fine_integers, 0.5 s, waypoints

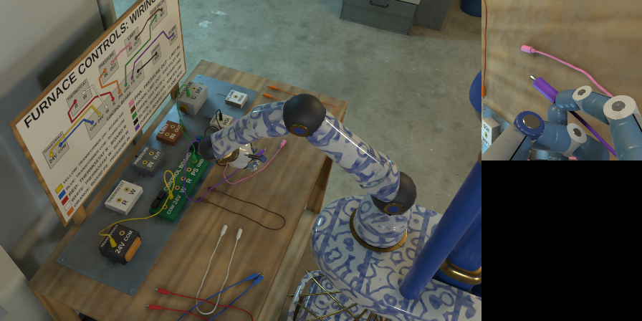R 481 -99 918, -24 -65 -72, 37 63 -69, 12, tips 0 29 103, 7 -1 141, -7 -1 141. Base. Camera 127 798 2071, 26 -58 -77, -91 -42 1
48150,-9893,91802,-6792,-27516,11353,1222,0,2875,10260,662,-88,14148,-687,-67,14140,0,0,0

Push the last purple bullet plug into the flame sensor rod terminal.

48176,-9864,91742,-6788,-27491,11390,1833,0,2758,10075,-1038,-588,12948,1014,-574,12843,2,-2,0
